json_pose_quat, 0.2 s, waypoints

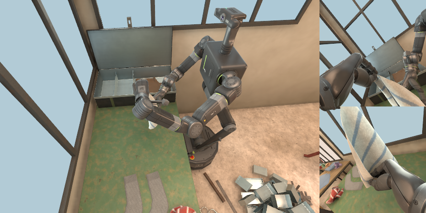R 431 198 1081, -4 88 -47, 100 4 0, 0, tips 14 41 124, 22 51 126, 4 50 127, -13 47 122, -28 49 109. L 497 199 1292, 0 -64 -77, -1 77 -64, 0, tips 14 -38 122, 21 -48 125, 5 -48 126, -12 -47 122, -27 -49 109. Base. Camera 497 860 1933, -8 -63 -77, -99 12 0
{"right": {"position": [0.431, 0.198, 1.081], "rotation": [0.370, -0.593, -0.621, -0.355], "gripper": 0.000, "thumb": [0.014, 0.041, 0.124], "index": [0.022, 0.051, 0.126], "middle": [0.004, 0.050, 0.127], "ring": [-0.013, 0.047, 0.122], "little": [-0.028, 0.049, 0.109]}, "left": {"position": [0.497, 0.199, 1.292], "rotation": [0.004, 0.004, -0.940, 0.340], "gripper": 0.000, "thumb": [0.014, -0.038, 0.122], "index": [0.021, -0.048, 0.125], "middle": [0.005, -0.048, 0.126], "ring": [-0.012, -0.047, 0.122], "little": [-0.027, -0.049, 0.109]}, "base": [0.000, 0.000, 0.000]}

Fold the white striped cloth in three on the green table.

{"right": {"thumb": [0.021, 0.079, 0.102], "index": [0.018, 0.029, 0.115], "middle": [0.005, 0.035, 0.119], "ring": [-0.013, 0.048, 0.122], "little": [-0.027, 0.049, 0.109]}, "left": {"thumb": [0.020, -0.069, 0.106], "index": [0.018, -0.027, 0.114], "middle": [0.005, -0.036, 0.119]}}
